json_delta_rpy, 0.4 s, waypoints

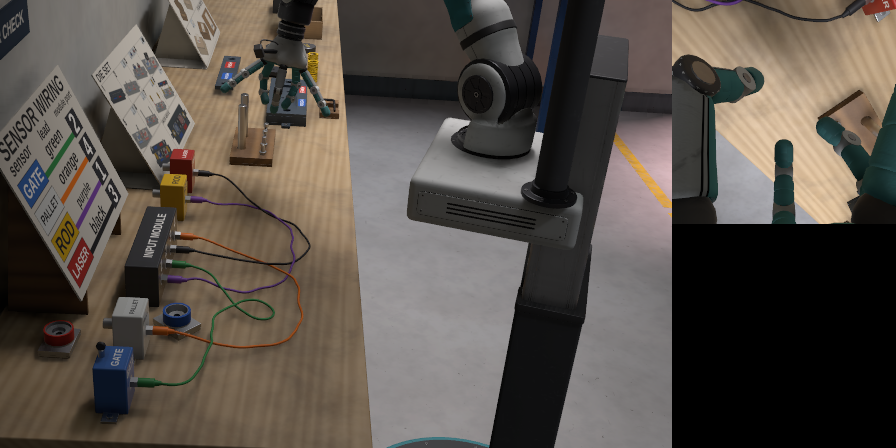R 565 -242 215, 12 18 -98, 30 -94 -14, 60, tips 0 -38 146, 113 -37 129, 22 30 146, -22 31 146, -113 -37 129. Base. Camera -67 1551 902, 23 -86 -46, -96 -29 7

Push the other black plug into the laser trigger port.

{"done": true}
